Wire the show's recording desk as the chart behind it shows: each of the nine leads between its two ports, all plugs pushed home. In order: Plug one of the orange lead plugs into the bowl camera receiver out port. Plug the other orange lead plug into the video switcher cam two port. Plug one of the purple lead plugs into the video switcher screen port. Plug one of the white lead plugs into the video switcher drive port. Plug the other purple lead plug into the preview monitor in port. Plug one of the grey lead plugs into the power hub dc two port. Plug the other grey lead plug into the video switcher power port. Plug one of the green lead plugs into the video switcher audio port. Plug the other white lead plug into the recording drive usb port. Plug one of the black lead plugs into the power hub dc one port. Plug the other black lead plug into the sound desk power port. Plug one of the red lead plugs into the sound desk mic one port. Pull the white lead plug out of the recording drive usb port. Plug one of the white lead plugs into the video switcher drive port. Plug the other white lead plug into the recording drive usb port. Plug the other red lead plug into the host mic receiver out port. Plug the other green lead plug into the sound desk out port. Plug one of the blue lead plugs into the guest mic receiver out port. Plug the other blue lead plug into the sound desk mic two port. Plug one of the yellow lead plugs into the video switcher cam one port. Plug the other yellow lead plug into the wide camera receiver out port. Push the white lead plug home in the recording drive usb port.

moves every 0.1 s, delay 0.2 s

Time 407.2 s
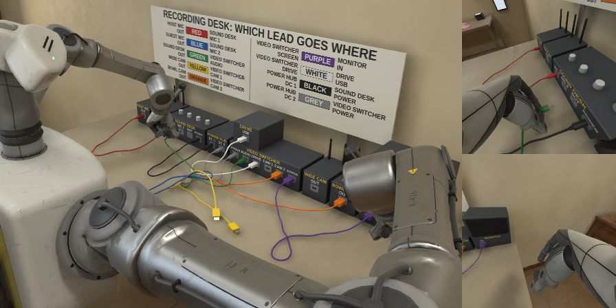C527 R575629423495591542599500512010t517532622i518569624m507547580r489543571e529579314 L450675622540591509574474438000t518460621i519438623m507451568r489454561e387582557

L508504506t502480491
L505502504t502480491
L503501503t502480491
Lt502480491
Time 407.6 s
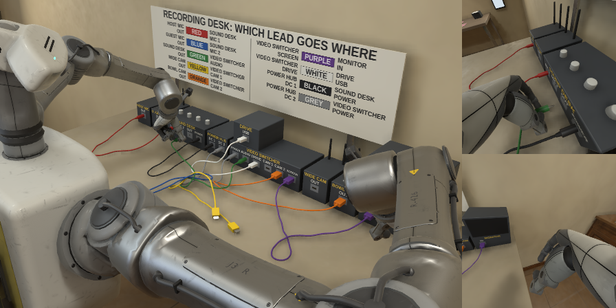C527 R575629423494591542599500512010t517532622i518569624m507547580r489543571e529579314 L454678626540591510573474437000t518460621i519438623m507451568r489454561e392586558

Lt502480491
R499499499 Lt502480491
Lt502480491
Lt502480491
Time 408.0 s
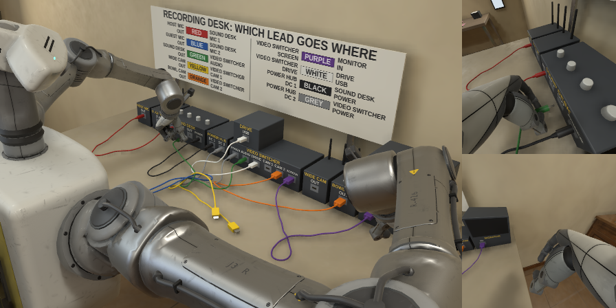C527 R575629423494591542599500512010t517532622i518569624m507547580r489543571e529579314 L455679627541591510573474437000t518460621i519438623m507451568r489454561e392587558

Lt502480491
Lt502480491
Lt502480491
L499499500t502480491
L502498503501501499500t502480491
L505498506t502480491
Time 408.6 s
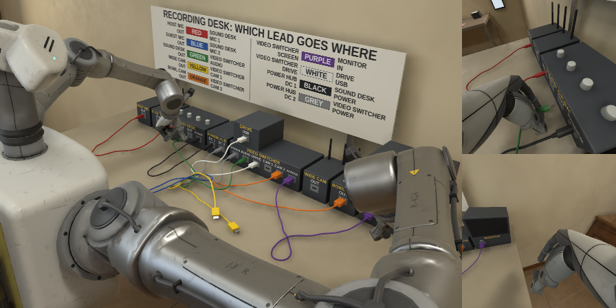C527 R575629423494591542599500512010t517532622i518569624m507547580r489543571e529579314 L455679627541591510573474437000t518460621i519438623m507451568r489454561e393587558

L506498506501501499500t502480491
L505499505t502480491
L503499504t502480491
Lt502480491
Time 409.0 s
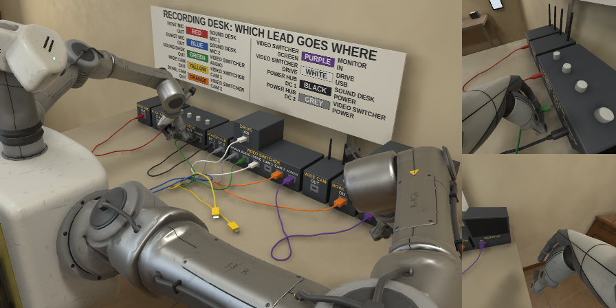C527 R575629423494591542599500512010t517532622i518569624m507547580r489543571e529579314 L457678629542590511572474436000t518460621i519438623m507451568r489454561e395589558

L500499501t502480491
Lt502480491
L500499500t502480491
Lt502480492
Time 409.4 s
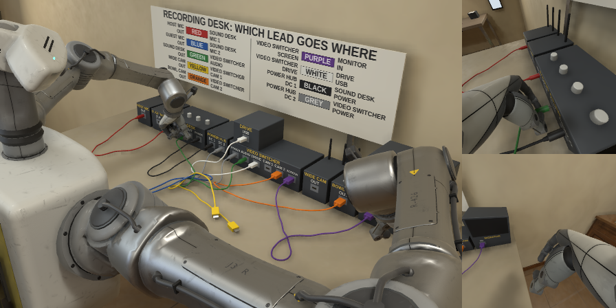C527 R575629423494591542599500512010t517532622i518569624m507547580r489543571e529579314 L458678630542590511572474436000t518460621i519438623m507451568r489454561e395589558

Lt502480492
L501499502t502480491
L504499505t502480491
L506499507t502480491
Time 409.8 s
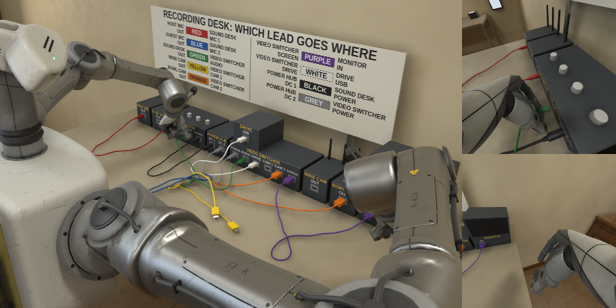C527 R575629423494591542599500512010t517532622i518569624m507547580r489543571e529579314 L458678630542590511572474436000t518460622i519438623m507451568r489454561e395589558

L506499506t502480491
L505498506t502480492
L504499504t502480492
L502499502t502480492
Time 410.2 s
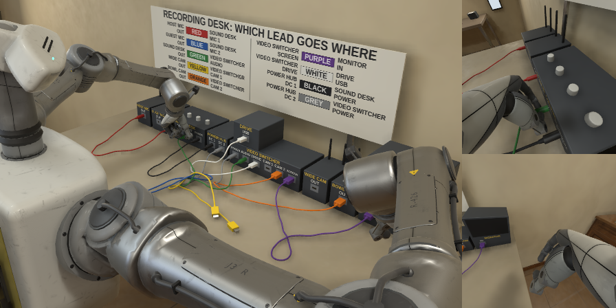C527 R575629423494591542599500512010t517532622i518569624m507547580r489543571e529579314 L460678632542590511572474436000t518460621i519438623m507451568r489454561e398592557

Lt502480492
L501499501t502480491
Lt502480491
Lt502480492
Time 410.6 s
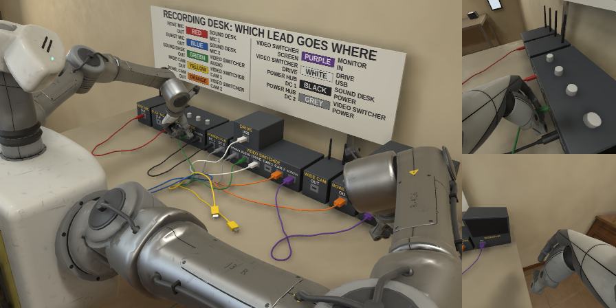C527 R575629423494591542599500512010t517532622i518569624m507547580r489543571e529578314 L460678632542590511572474436000t518460622i519438623m507451568r489454561e398592557

Lt502480492
Lt502480492
Lt501486494i502514493
Lt501496499i501504499
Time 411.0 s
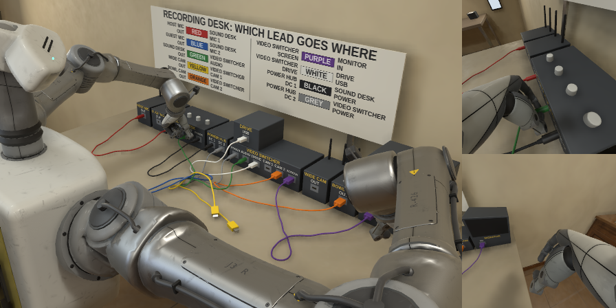C527 R575629423494591542599500512010t517532622i518569624m507547580r489543571e529579314 L460678632542590511572474436000t518460622i519438623m507451568r489454561e398591557

L501498501t500501500i500499500
hold
hold
Lt500501500i500500499
Lt500502500i500499500
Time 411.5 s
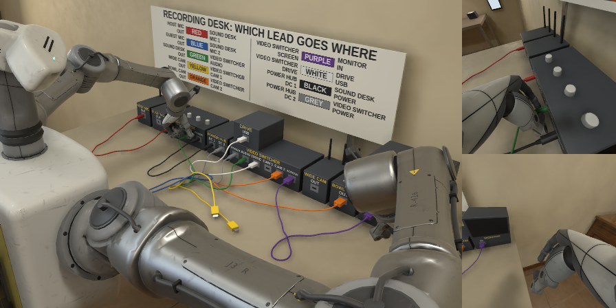C527 R575629423494591542599500512010t517532622i518569624m507547580r489543571e529579314 L460678633542590511572474436002t518462622i519435623m507451568r489454561e398591557

Lt500502500
Li500499500
hold
L498499499
L498499498m500501502r500501502
L498497498t500501500m500501506r500501505
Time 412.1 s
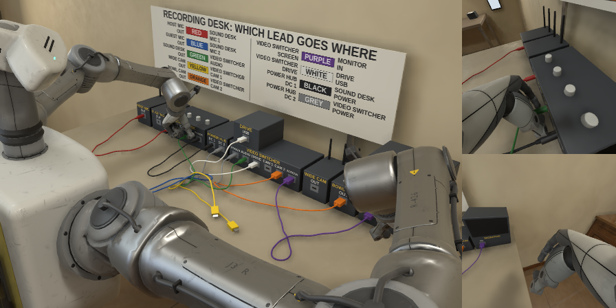C527 R575629423494591542599500512010t517532622i518569624m507547580r489543571e529579314 L460678633542590511572474436005t517464622i518434623m507451568r489454561e398591557

L496491497m500500506r500501506
L494483494t500501500m500500507r500501506
L488475486r500501504
L485473476500496500500i500499500m500501504r500501503
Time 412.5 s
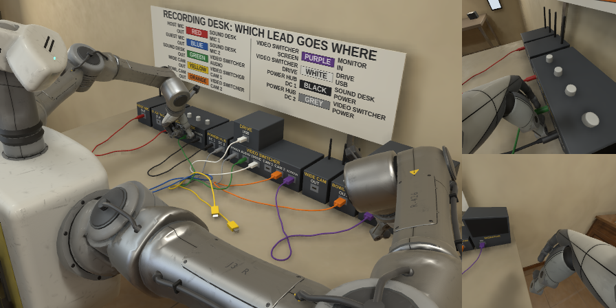C527 R575629423494591542599500512010t517532622i518569624m507547580r489543571e529579314 L459676632542590511572474436006t517465622i518433623m507452573r489455566e395588557

L490478464500487501500t500501500m500500502r500501502e495468494
L498485454500479502500m500500502r500500502
L504489449500474504500m500500502
L506492448499471504500r500500501
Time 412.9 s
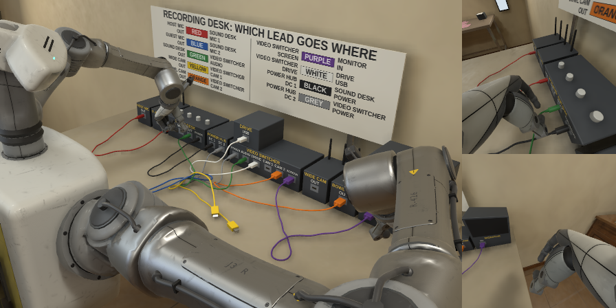C527 R575629423495591542599500512010t517532622i518569624m507547580r489543571e529579314 L455667621540590517579475445006t517465622i518432623m507453578r489457570e392575555

L508494447499470504500
L507494447499470504500
L507493447500470504500
L507494447500470503500
